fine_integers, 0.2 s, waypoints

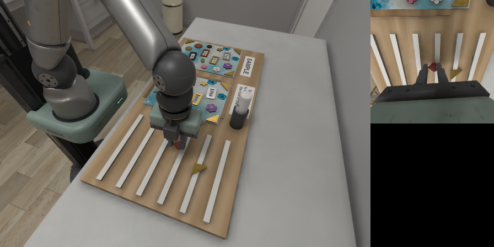R 478 -82 60, 0 0 -100, 100 7 0, 22. Camera 592 -349 503, -21 59 -78, 94 34 1
47799,-8208,5976,21352,23013,67,2226

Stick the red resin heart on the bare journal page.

44931,-3825,5976,21552,22825,67,1637
